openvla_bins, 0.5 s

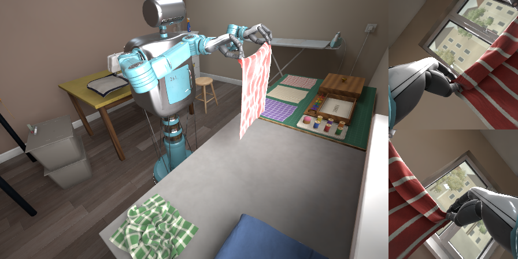R 176 -281 715, 67 74 -11, 51 -56 -66, 0, tips 18 44 122, 22 54 126, 7 48 122. L 352 -412 882, 66 74 -11, -25 36 90, 0, tips 18 -44 123, 22 -56 126, 4 -48 122. Base. Camera 1461, -7 -81 -58

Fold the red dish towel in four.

108 137 161 158 104 156 0 128 128 128 128 128 128 128 128 128 108 143 166 159 103 156 0 128 128 128 128 128 128 128 128 128 128 128 128
